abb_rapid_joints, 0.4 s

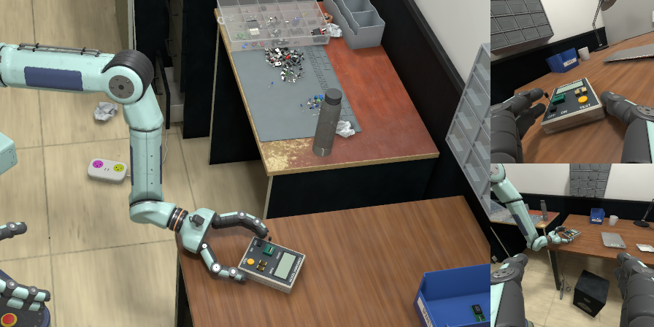R joints -13 24 -14 135 92 50 -83, 543 -14 290, 44 79 -42, 87 -49 -2, 152, tips 0 -92 177, 15 90 178, -15 90 178. L joints 24 67 -6 100 19 -91 89, 762 462 44, 95 29 -14, 24 -93 -29, 101, tips 0 62 177, 15 -61 178, -15 -61 178. Torso joints 500. Camera 1372 -558 1593, -37 58 -72, 79 61 8
T_ROB_R: MoveAbsJ [-13.1,23.5,-14.0,135.0,92.1,50.1,-83.2], vmax, fine, tool0;
T_ROB_R: g_MoveTo 152.3;
T_ROB_R: Set_thumb [0.0,-91.8,176.7];
T_ROB_R: Set_index [15.2,90.1,178.2];
T_ROB_R: Set_middle [-15.2,90.1,178.2];
T_ROB_L: MoveAbsJ [24.0,67.0,-6.4,100.3,18.8,-90.9,88.5], vmax, fine, tool0;
T_ROB_L: g_MoveTo 100.8;
T_ROB_L: Set_thumb [0.0,62.3,176.7];
T_ROB_L: Set_index [15.2,-61.0,178.0];
T_ROB_L: Set_middle [-15.2,-61.1,178.0];
Set_torso [499.6];

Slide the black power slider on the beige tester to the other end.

T_ROB_L: MoveAbsJ [24.1,67.5,-6.3,99.8,18.8,-91.0,88.5], vmax, fine, tool0;
T_ROB_L: g_MoveTo 86.0;
T_ROB_L: Set_thumb [0.0,55.6,176.7];
T_ROB_L: Set_index [15.2,-56.4,178.0];
T_ROB_L: Set_middle [-15.2,-56.4,178.0];
